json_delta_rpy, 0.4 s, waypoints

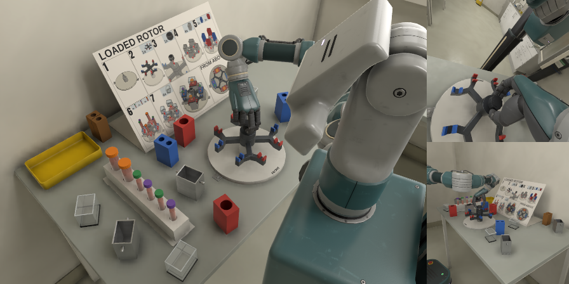R 344 -390 911, -1 0 -100, -72 69 1, 29, tips 15 24 124, 24 69 125, 6 68 125, -10 40 66, -21 39 59. Base. Camera 74 310 1583, 34 -62 -71, -88 -48 -1

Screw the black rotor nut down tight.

{"arm": {"position": {"x": 0.2, "y": -1.6, "z": -1.8}, "rotation": {"roll": -0.1, "pitch": 0.0, "yaw": -0.1}, "grip": 0.13, "thumb": {"thumb_x": 2.0, "thumb_y": 16.6, "thumb_z": -4.5}, "index": {"index_x": -0.9, "index_y": -9.2, "index_z": -2.2}, "middle": {"middle_x": 0.0, "middle_y": -7.3, "middle_z": -2.7}, "ring": {"ring_x": 0.0, "ring_y": 0.0, "ring_z": -5.0}, "little": {"little_x": 1.2, "little_y": 1.0, "little_z": -4.7}}, "base": {"forward": -0.1, "left": -0.1, "turn_left": 0.0}}
